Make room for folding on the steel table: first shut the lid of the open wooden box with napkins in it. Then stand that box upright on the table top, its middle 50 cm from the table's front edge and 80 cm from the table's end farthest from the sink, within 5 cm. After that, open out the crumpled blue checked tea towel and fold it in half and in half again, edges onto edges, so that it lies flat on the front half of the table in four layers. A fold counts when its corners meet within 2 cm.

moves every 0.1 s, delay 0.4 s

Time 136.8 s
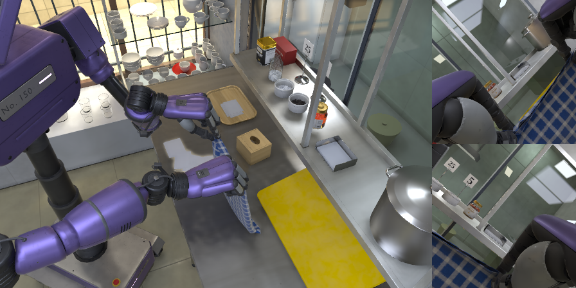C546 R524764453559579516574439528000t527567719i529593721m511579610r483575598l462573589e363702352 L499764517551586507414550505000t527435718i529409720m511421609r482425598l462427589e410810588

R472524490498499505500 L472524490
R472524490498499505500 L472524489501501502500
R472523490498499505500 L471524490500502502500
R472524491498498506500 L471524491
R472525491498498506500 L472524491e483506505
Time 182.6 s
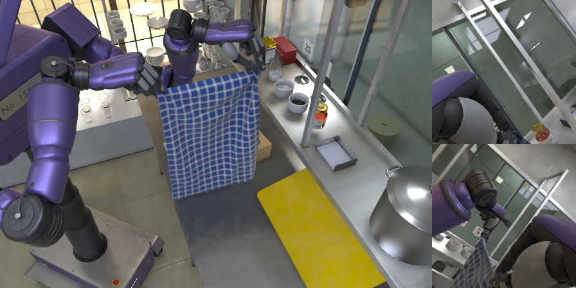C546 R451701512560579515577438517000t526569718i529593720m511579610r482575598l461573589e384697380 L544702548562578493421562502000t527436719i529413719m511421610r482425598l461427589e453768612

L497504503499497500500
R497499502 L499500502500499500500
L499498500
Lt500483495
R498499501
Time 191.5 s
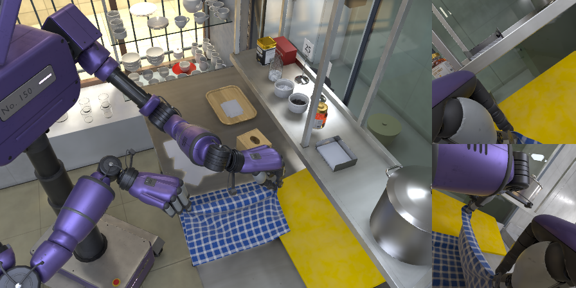C546 R470808460543590492586457474000t526570718i529593720m511579610r482575598l461573589e353764363 L566810490537593507412537470000t527435719i529412719m511421610r482425598l461427589e437785571

R499498500 L499498500501499501500
L499499500
hold
hold
hold
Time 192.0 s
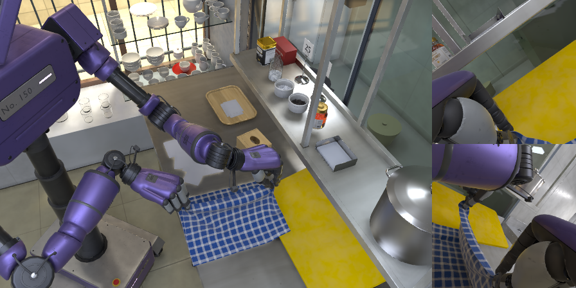C546 R468814466540591490586459470000t526570718i529593720m511579610r482575598l461573589e357769373 L564816495533594508411533468000t527435719i529412719m511421610r482425598l461427589e435788575

R498500501
hold
hold
hold
R499499501
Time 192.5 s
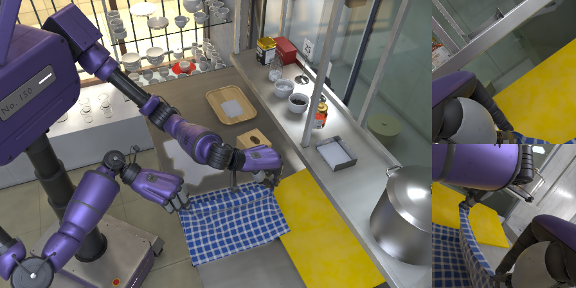C546 R468814465540591490586459470000t526570718i529593720m511579610r482575598l461573589e357769373 L564816495532594508411533468000t527435719i529412719m511421610r482425598l461427589e435788575

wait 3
R500493495500499499500 L500493494500500498500
R502487488500497498500 L502486487501501497500
R504480479500495498500 L503479479501502496500
R505477473500494498500e487479467 L503474474501503494500e510480477
R506474471500494497500e484476465 L504472472501503493500e510479476
R506473471500494496500e482477466 L505472473501503493500e509478474
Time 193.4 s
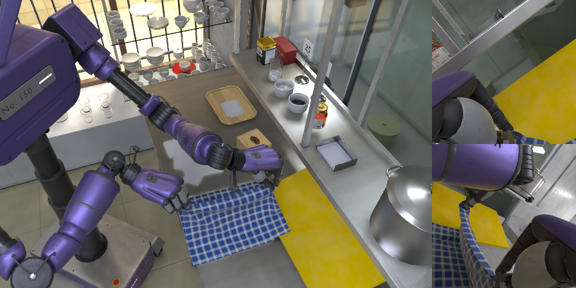C546 R469812464541591490586458471000t526570718i529593720m511579610r482575598l461573589e356768370 L565815494534594508412534468000t527435719i529412719m511421610r482425598l461427589e436787573

R506473472500494497500 L504472474500503494500
R505472474500494497500 L504471475500503494500
R505471476500495497500 L503470477500503494500
R504469479500495497500e487478479 L503469481500503495500
R502470485500497498500e492479483 L502469486500502496500
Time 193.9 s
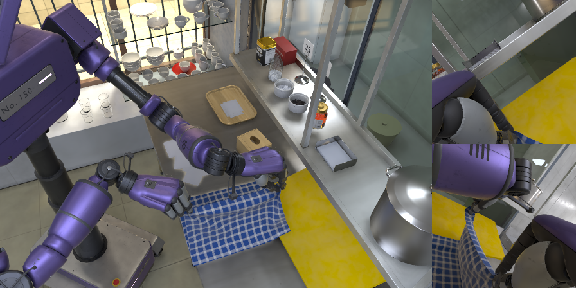C546 R473801452546589494587454480000t526570718i529593720m511579610r482575598l461573589e349759356 L569803481542590509414543473000t527435719i529412719m511421610r482425598l461427589e439780566

R501471491500498498500e497483490 L501469492
R500477498e502489496 L499475498499501498500
R499484502 L499481502499501499500
R497499509500502501500 L498497509499500501500
R496511515500504501500 L496510515499499502500
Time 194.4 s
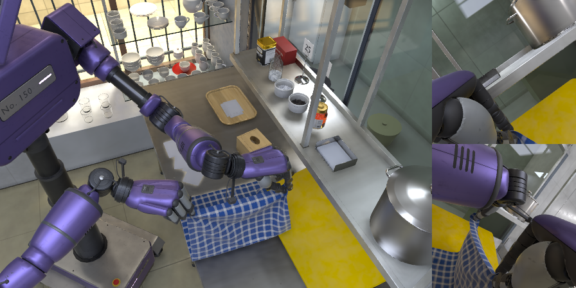C546 R476786440550587498586451488000t526570718i529593720m511579610r482575598l461573589e341747343 L572787469550586509417551477000t527435719i529412719m511421610r482425598l461427589e441773558

R494522522500506502500 L495522522499498504500
R492526529500506502500e522521528 L494526527499497505500e499506509
R491529531499507503500e524520531 L493527529499497506500
R491528530499507503500e523521533 L493527529499497506500
R491529530499506503500e520522533 L493527528499497507500
